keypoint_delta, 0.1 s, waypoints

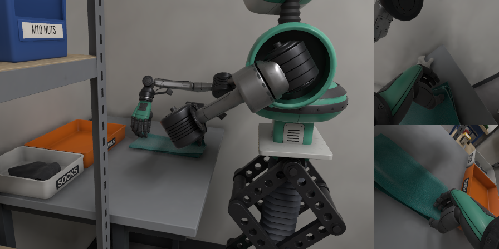R -158 435 1273, 5 98 20, -21 21 -95, 33, tips 15 23 124, 21 71 125, 4 70 125, -13 70 122, -28 70 110. L 79 437 1211, 4 98 19, -14 20 -97, 33, tips 15 -22 124, 21 -71 125, 4 -71 125, -12 -67 121, -28 -68 110. Base. Camera 470, 2 29 96, 100 -5 0

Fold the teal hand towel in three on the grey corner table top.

R500500503499501494501499502t500500500i500500500m500500500r500501500l501503499 L500500502499501496501499504t500502500i500500500m500499500r499496500l501495499 B500500500
